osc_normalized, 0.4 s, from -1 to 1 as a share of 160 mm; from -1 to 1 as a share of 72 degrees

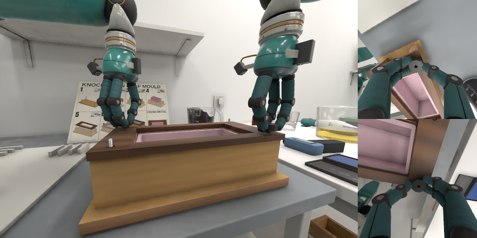R 449 -138 130, 3 0 -100, 60 -80 2, 21, tips 0 -19 145, 12 19 146, -12 19 146. L 458 168 130, -1 0 -100, 100 -9 -1, 20, tips 0 18 144, 12 -19 146, -12 -20 146. Base. Head 7 9. Camera 196 11 173, 98 11 -15, 12 -99 0

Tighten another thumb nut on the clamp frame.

[0.018, 0.005, 0.005, 0.004, 0.001, -0.690, 0.90, 0.000, -0.013, 0.009, 0.000, 0.000, 0.000, 0.000, 0.006, 0.006, -0.004, -0.005, -0.002, 0.000, 0.000, -0.690, 0.91, 0.000, 0.000, 0.000, 0.000, 0.000, 0.000, 0.000, 0.000, 0.000, 0.000, 0.000, 0.000, 0.000, 0.000]
